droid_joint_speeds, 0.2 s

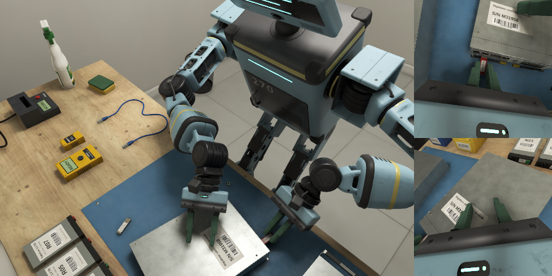R joints 99 -5 -77 70 -142 56 42, 626 190 54, 61 49 -62, 62 -78 0, 46. L joints 103 77 -88 136 -135 60 61, 477 296 27, 65 -11 -75, -18 -98 -1, 14. Torso joints 411. Camera 844 447 765, -47 -51 -72, -73 69 0

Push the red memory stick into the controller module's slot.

[0.00, 0.00, 0.00, -0.01, 0.01, -0.01, -0.01, 0.58, 0.00, -0.07, 0.01, -0.08, 0.02, 0.00, -0.02, 1.00, 0.000]
